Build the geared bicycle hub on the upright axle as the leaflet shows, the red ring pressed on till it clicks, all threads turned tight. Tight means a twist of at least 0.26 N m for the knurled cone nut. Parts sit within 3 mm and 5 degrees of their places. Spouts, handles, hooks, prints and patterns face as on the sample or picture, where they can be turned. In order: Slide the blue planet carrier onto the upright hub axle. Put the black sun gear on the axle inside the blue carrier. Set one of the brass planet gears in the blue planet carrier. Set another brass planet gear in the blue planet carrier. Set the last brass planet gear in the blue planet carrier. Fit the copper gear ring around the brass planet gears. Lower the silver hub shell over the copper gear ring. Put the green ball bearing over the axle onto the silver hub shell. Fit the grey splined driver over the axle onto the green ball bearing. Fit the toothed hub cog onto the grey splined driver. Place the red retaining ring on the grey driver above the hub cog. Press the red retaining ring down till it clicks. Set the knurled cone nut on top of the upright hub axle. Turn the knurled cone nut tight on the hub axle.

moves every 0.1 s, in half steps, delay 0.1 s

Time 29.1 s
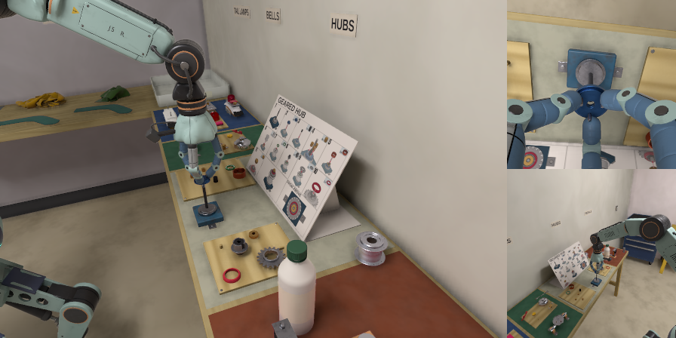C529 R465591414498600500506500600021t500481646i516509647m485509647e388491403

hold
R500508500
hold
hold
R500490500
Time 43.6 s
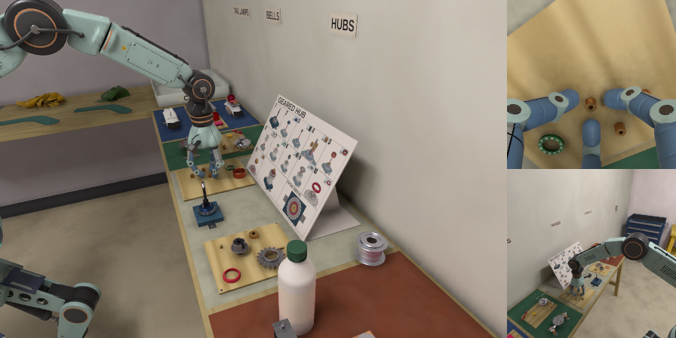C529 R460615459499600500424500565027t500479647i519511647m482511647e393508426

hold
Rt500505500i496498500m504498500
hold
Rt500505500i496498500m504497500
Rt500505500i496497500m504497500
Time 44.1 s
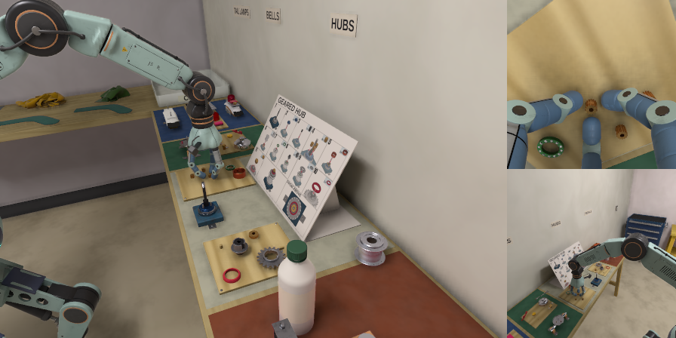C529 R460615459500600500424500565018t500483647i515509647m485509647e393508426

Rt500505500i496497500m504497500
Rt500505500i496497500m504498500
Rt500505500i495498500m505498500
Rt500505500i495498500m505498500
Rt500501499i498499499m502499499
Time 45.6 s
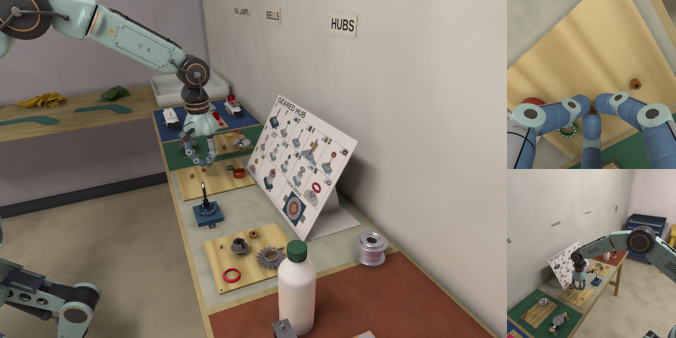C529 R459599452502600502441499581006t500490646i510506646m490506646e388495419

R488440403510576499500
R487456395512580500500
R488470391512580500500
R490484388512580502500
R496500387513576504500
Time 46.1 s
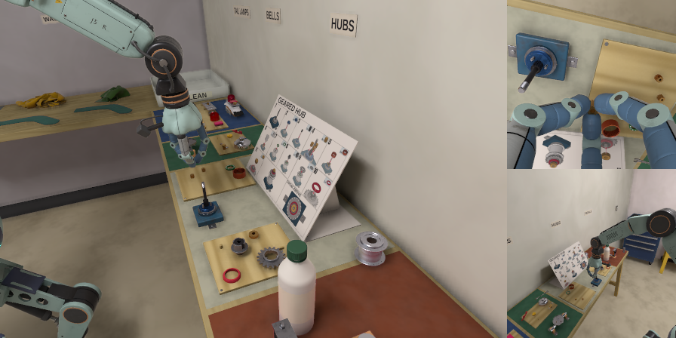C529 R457588423507599511511488599006t500490646i510506646m490506646e379481403

R501518397511568504500
R512538430508552503500
R521550465507536503500
R523546495504522501500m504496497
R520536511502512500500
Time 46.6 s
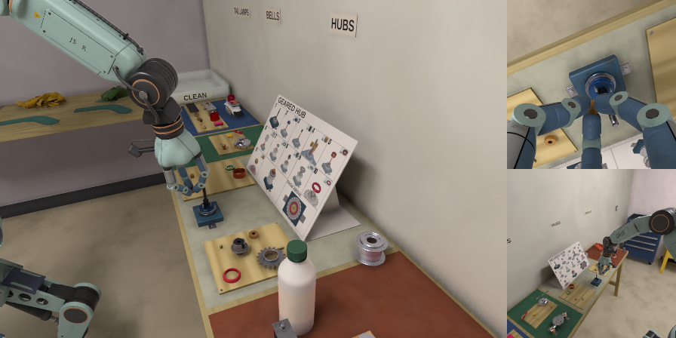C529 R461599408510598515554482582006t500490646i510506646m490505646e383485396

R510520513
R503506506
hold
hold
R503512504500498500500
R505526507500494500500
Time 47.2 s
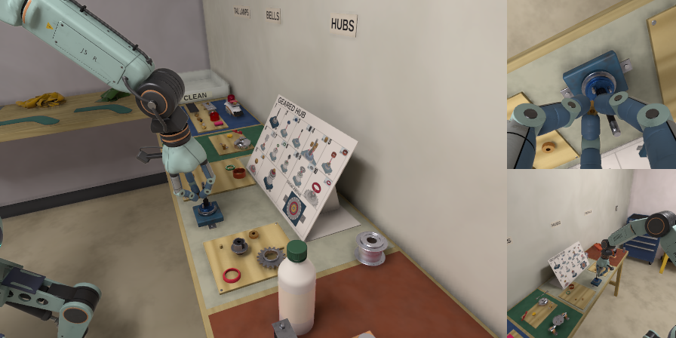C529 R462601409510598515555482582006t500490646i510506646m490505646e385488397

R505528507i496497498m506498498
R503522506
R503516504
R502514502
R500510500
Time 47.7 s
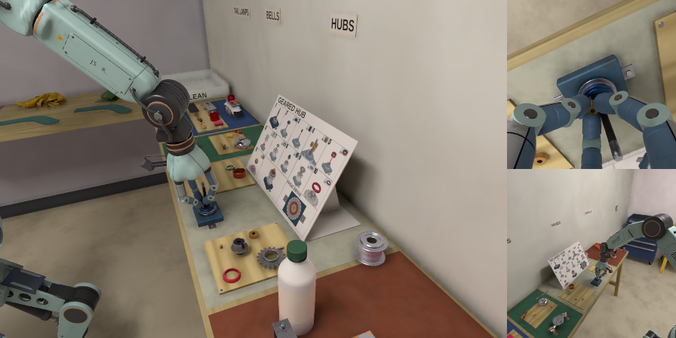C529 R463607411510598516553482583006t500490646i511505646m490506646e388491397

R500504500
hold
hold
hold
R502500500496488501500
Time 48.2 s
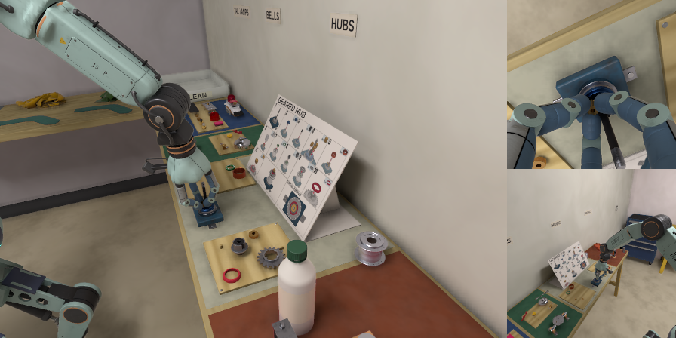C529 R463608411510598516553482583006t500490646i511505646m490506646e388491397

R504502499492478501500
R504504501490474503500i494497497m505496497
R504504501490474503500
R504504499492472503500
R504502499493472505500
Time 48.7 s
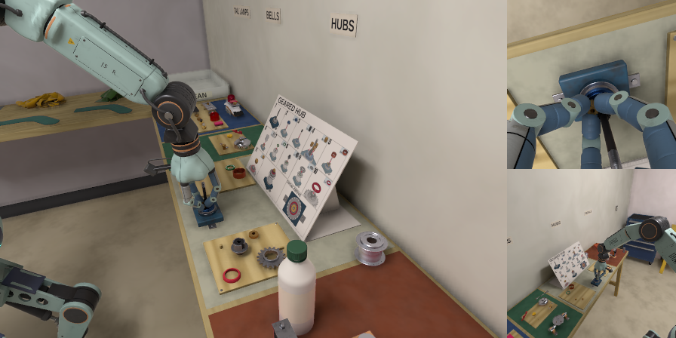C529 R464608411505599510534489593006t500490646i510505646m490505646e391494399

R504502501493474505500
R504504501494478503500t500503499i496498498m504498498
R502502500496486503500t500501499i499499499m501499499
Rt500499500i501501500m499501500
Rt500497500i503502500m497502500
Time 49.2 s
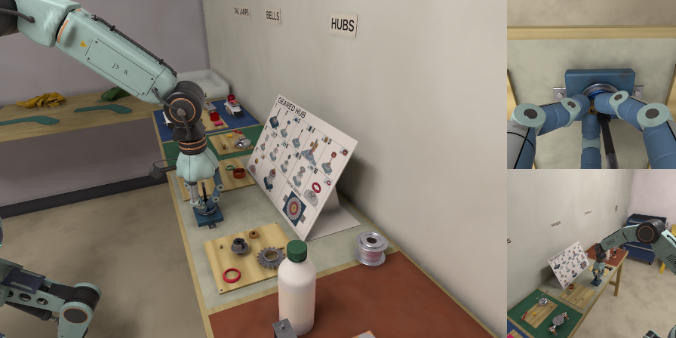C529 R464609411500600506516494599007t500489646i511506646m489505646e392497400

Rt500497500
hold
Rt500498500
hold
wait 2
R500484500t500496500i503502500m497502500
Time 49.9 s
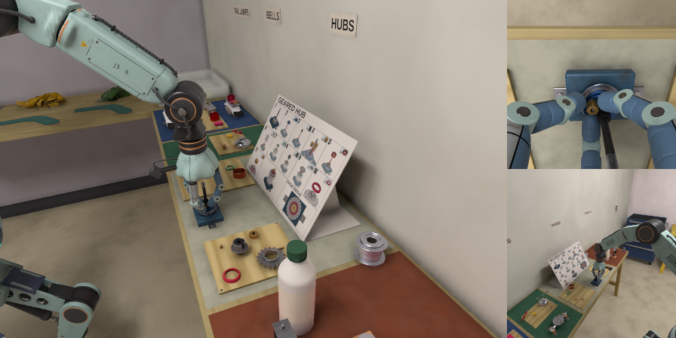C529 R464609411500600506516494599014t500485646i514507646m487507646e392497400

R500468498t500493500i505503500m495503500
R496456484m495503500
R492454471i503502500
R484442472500504500500
R476436489500508500500
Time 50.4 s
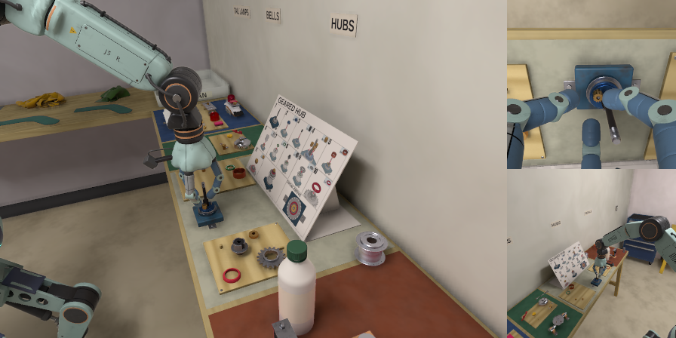C529 R463599406500600506517494598026t500479646i518510646m482510646e387490398

R472444526498516500500
R467462565496524503500
R467482596497532505500
R471500609498538502500
R476514611498540502500
